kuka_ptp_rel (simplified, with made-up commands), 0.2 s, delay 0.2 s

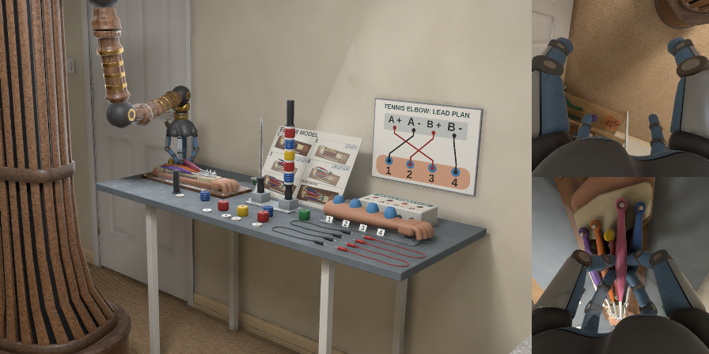R joints 23 3 -19 97 1 -100 66, 557 -281 93, 0 -1 -100, 34 -94 1, 30, tips 0 -24 179, 26 1 178, 1 26 178, -23 -1 179. L joints -67 -29 87 111 35 -102 42, 463 520 199, 9 -7 -99, -64 -77 -1, 195, tips 0 110 179, 110 0 179, 0 -110 179, -110 0 179. Torso joints 592. Base. Camera -1962 -1677 706, 90 36 -23, 37 -93 1

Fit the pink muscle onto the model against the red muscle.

R: GRIP(54.3)
R: SET_thumb({thumb_x 0.0, thumb_y -10.4, thumb_z 0.0})
R: SET_index({index_x 11.7, index_y -0.2, index_z 0.0})
R: SET_middle({middle_x -0.3, middle_y 10.7, middle_z 0.0})
R: SET_ring({ring_x -11.7, ring_y -0.1, ring_z 0.0})
